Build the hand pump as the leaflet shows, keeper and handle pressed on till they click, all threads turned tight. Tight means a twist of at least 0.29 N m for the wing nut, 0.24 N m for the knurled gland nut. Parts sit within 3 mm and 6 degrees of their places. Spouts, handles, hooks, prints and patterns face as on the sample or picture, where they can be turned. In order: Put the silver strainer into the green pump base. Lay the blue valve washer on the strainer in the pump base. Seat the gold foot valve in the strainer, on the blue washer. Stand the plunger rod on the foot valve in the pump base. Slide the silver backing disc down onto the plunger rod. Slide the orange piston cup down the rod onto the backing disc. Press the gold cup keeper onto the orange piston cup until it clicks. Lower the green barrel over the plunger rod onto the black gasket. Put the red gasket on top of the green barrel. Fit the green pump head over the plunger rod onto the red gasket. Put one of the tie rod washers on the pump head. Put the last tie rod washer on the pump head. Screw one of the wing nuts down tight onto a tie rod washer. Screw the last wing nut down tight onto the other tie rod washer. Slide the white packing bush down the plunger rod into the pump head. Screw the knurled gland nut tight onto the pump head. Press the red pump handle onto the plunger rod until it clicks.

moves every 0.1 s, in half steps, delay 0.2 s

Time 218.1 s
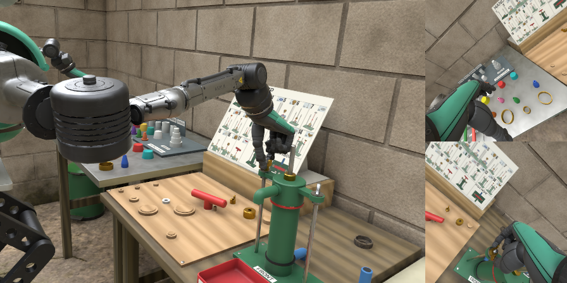C516 R534563446499600498575502567007t504529623i517560625m507543573r490540564l478539558e463525366 L390563575500600500419500441096t515512623i521394624m504394625r488393622l472396602e299558547

R497478501500480500500t510496501i499508501m500500501
R498460508500494500500t510497501i498506501
R493452540500506500500t509499500
R490462573500514500500t507502500i499500500
R490492593498518499500t499502500i500498500
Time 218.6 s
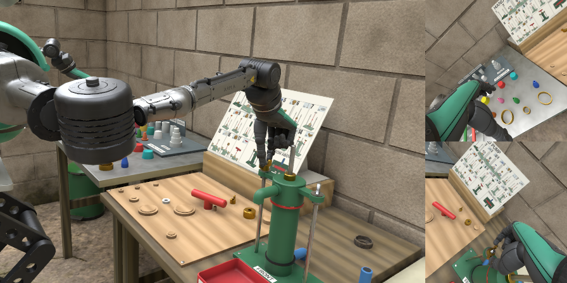C516 R534560446500600498558501582016t513524625i515568626m506543574r490540566l478539559e464525367 L390563575500600500419499441096t515512623i521394624m504394625r488393622l472396602e299558547

R491524599499522497500t497501500
R490546596501526498500e526518559
R489556591501530498500e522518561
R489562586501530498500t499500500
R489568584501530498500
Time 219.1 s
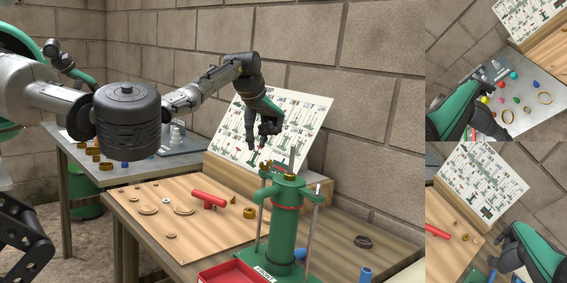C516 R531561470500600498571501570013t516527625i515567626m506543574r490540566l478539559e471529382 L390563575500600500419499441096t515512623i521394624m504394625r488393622l472396602e299558547

R488574581499532497500
R487576578500532496500
R487580574502530497500
R487582571501528498500
R484584567499526497500
